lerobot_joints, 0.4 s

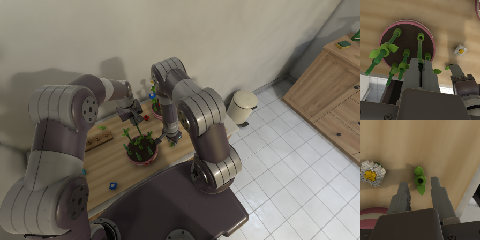R joints 0 39 45 100 1 -4 65, 340 -191 53, 0 0 -100, -92 -39 0, 32. L joints -32 34 24 79 0 43 32, 445 -55 229, 0 0 -100, 0 -100 0, 7. Torso joints 821. Base. Camera 2 -36 882, 45 -27 -85, -51 -86 0
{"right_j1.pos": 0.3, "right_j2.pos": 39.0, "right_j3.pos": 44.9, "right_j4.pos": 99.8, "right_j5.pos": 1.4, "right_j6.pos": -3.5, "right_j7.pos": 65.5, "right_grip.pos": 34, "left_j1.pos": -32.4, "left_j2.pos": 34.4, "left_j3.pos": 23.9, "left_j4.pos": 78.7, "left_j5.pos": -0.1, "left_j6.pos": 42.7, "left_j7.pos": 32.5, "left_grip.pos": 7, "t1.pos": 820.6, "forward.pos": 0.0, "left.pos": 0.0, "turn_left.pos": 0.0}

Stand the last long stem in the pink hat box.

{"right_j1.pos": 0.3, "right_j2.pos": 39.0, "right_j3.pos": 44.9, "right_j4.pos": 99.8, "right_j5.pos": 1.4, "right_j6.pos": -3.5, "right_j7.pos": 65.5, "right_grip.pos": 34, "left_j1.pos": -32.5, "left_j2.pos": 36.1, "left_j3.pos": 24.5, "left_j4.pos": 78.0, "left_j5.pos": -0.1, "left_j6.pos": 41.2, "left_j7.pos": 32.6, "left_grip.pos": 0, "t1.pos": 820.6, "forward.pos": -0.2, "left.pos": 0.1, "turn_left.pos": 0.0}
